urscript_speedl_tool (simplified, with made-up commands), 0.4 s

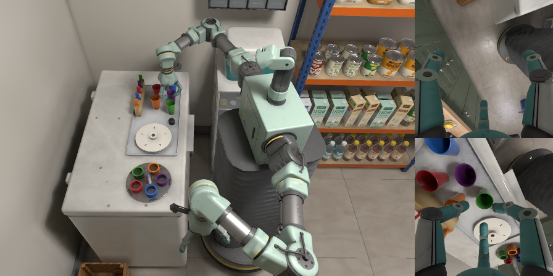R -152 1132 1143, 0 100 0, 44 0 -90, 48, tips 0 -39 145, 25 15 144, -25 15 144. L 16 987 383, 0 100 0, -21 0 98, 142, tips 0 82 147, 71 -41 147, -71 -41 147. Base. Camera 1275, 3 79 61, 100 -3 0

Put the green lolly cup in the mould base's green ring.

right: speedl(in_tool([0.000, 0.001, 0.057, 0.00, 0.00, 0.00]), a=5)
right: rq_move(133)
right: set_thumb([0.000, 0.000, 0.000])
right: set_index([0.008, 0.004, 0.002])
right: set_middle([-0.008, 0.004, 0.002])
left: speedl(in_tool([0.000, 0.001, 0.000, 0.00, 0.00, 0.00]), a=5)
left: rq_move(0)
left: set_thumb([0.000, 0.000, 0.000])
left: set_index([0.000, 0.000, 0.000])
left: set_middle([0.000, 0.000, 0.000])
set_base([0.000, 0.000, 0.000])
